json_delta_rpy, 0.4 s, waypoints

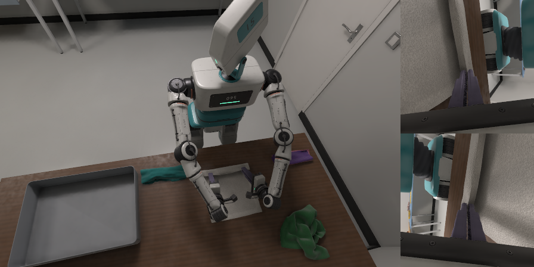R 393 -115 837, -83 10 -55, 55 1 -83, 4. L 392 80 837, -83 -11 -55, -56 0 83, 4. Base. Camera 718 -305 1888, -49 15 -86, 19 98 6

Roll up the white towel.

{"right": {"position": {"x": 6.4, "y": -0.7, "z": -1.4}, "rotation": {"roll": 0.1, "pitch": -1.9, "yaw": 0.0}, "grip": 0.01}, "left": {"position": {"x": 2.8, "y": 0.1, "z": -2.2}, "rotation": {"roll": 0.1, "pitch": -2.0, "yaw": -0.1}, "grip": 0.01}}
